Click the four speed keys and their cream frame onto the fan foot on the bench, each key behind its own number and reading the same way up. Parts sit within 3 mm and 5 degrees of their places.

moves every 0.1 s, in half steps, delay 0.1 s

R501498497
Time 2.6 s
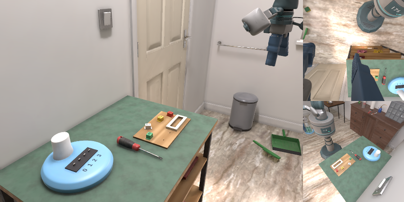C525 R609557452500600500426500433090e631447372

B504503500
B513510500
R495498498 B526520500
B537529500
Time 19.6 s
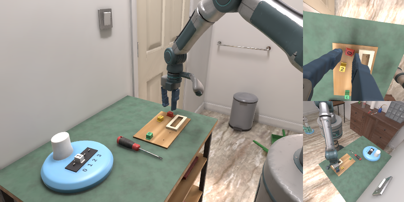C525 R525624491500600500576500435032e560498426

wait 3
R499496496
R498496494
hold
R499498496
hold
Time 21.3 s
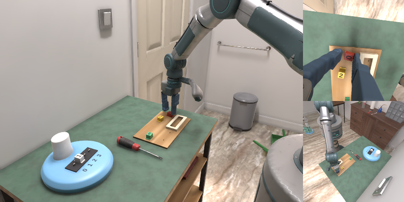C525 R525631492500600500575500434032e559503429

R499506498
R499504498
hold
hold
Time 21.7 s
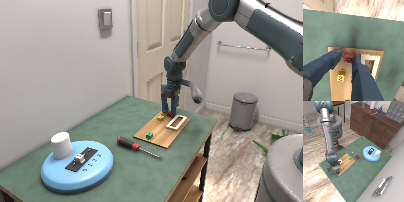C525 R525633492500600500575500434032e559505429

R501496497500500500468
hold
hold
hold
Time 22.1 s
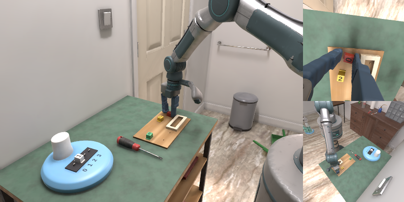C525 R525633492500600500575500434026e559505429

hold
hold
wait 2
R499488496
R499472496500502500500
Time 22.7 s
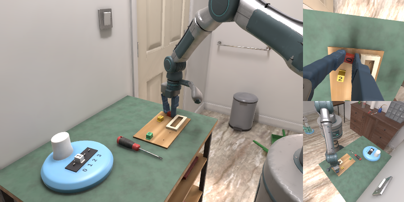C525 R525633492500600500575500434023e559505429

R496438495500504500500
R491412488500508500500
R477408470500522500500
R457424452500536500500
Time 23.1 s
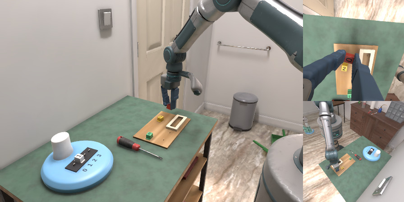C525 R524620491500600500572501430023e560497426

R437454431499554498500
R423480417499566498500
R416496407498574501500
R413496406501576502500
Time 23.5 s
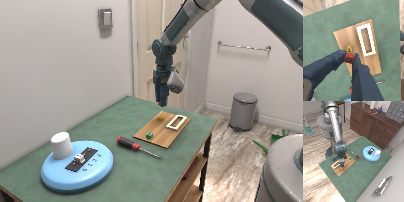C525 R511612476501600501538500408023e555489417

R414496403501576502500
R414498403499576503500
R413498406499576503500
R416498407499576503500
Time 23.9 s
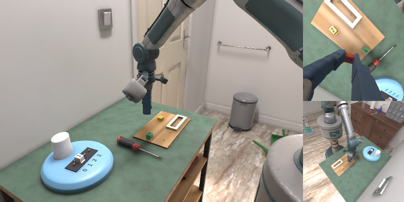C525 R493612457500600500484501401023e545486407

R415498405501576502500
R415496405501578502500
R413498406500578500500
R414496408501576502500
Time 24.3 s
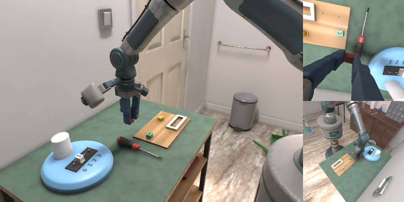C525 R475612438501600501435501424023e536487397

R416498407501576502500
R416498407501576502500
R416498407501578502500
R416498407501576502500
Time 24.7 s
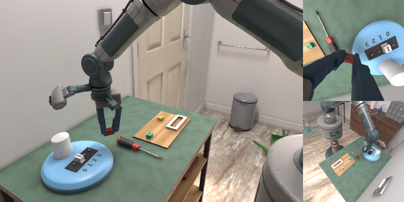C525 R457612419501600500405501469023e526491386

R418500408501576502500
R422508413501572502500
R433516426501562502500
R447520442501548502500
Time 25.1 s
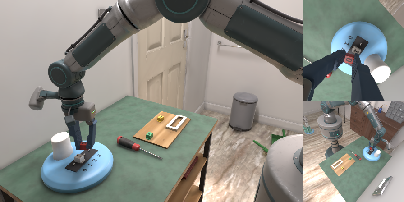C525 R440614401501600500402501521023e518499376

R468516465499530503500
R485510482499516503500
hold
R503500497
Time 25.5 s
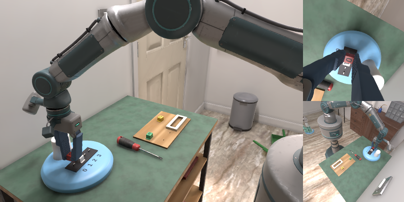C525 R433617394501600500408501540023e513506372

hold
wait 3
R504496501
R505496502
R505496502
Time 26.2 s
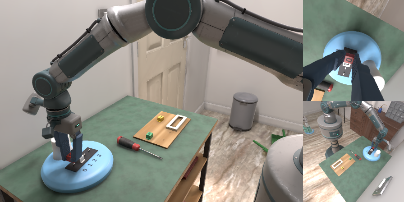C525 R433617394500600500408501540023e513506372

hold
hold
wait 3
R505504502
R506512504
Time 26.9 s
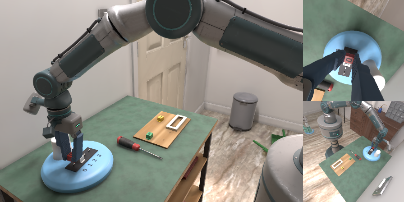C525 R434617394500600500408501540023e513505372

R505518502
R503514501
R504512499
R504512499
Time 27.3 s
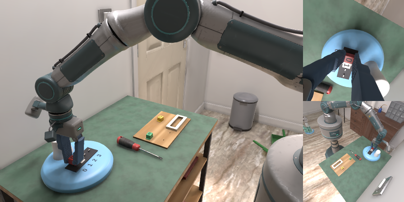C525 R434621395500600500408501540023e513507373

R504514499
R503514501
R503514501
R503514501
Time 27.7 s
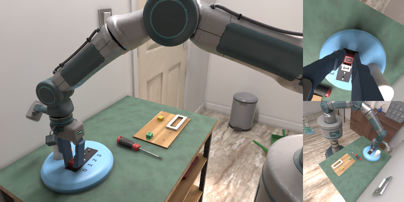C525 R434624395500600500408501540023e512509373

hold
hold
R503504501
R503494501
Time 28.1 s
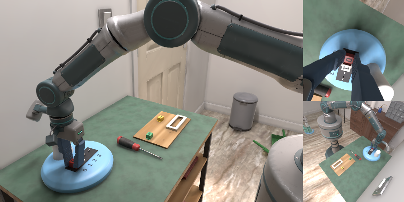C525 R434624395500600500408500540023e512510373

R503492501
hold
hold
R503492501500500500510
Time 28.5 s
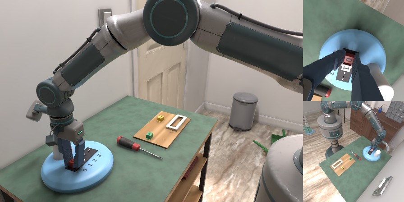C525 R434624395500600500408500540023e512509373

R503492501500500500509
hold
hold
hold
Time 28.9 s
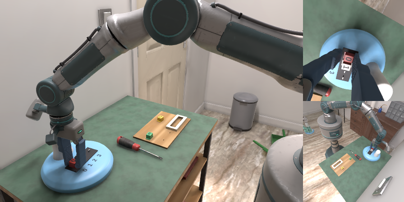C525 R434623395500600500408500540032e512509373

hold
R502492499
R500484500
R501470502
R505460502
R516464514500494500500
